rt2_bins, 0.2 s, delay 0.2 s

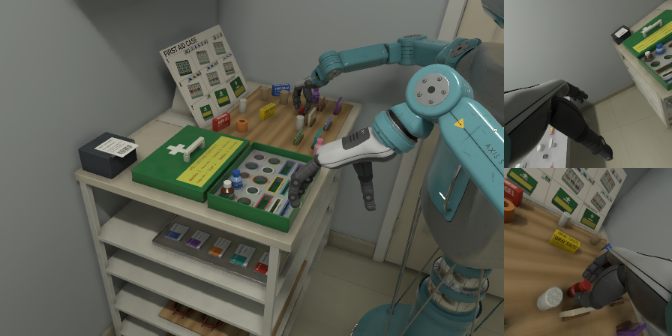R 479 -520 66, 0 0 -100, 58 -81 0, 33, tips 15 23 125, 21 71 126, 4 71 125. L 441 321 293, 0 0 -100, -100 0 0, 96, tips 15 12 123, 21 -106 124, 4 -106 125. Base. Camera 526 837 680, 8 -83 -55, -99 -12 4

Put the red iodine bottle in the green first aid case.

0 128 128 128 128 128 128 211 128 131 128 128 125 128 128 125 128 128 128 128 128 128 128 0 128 128 128 128 128 128 128 128 128 128 128 128
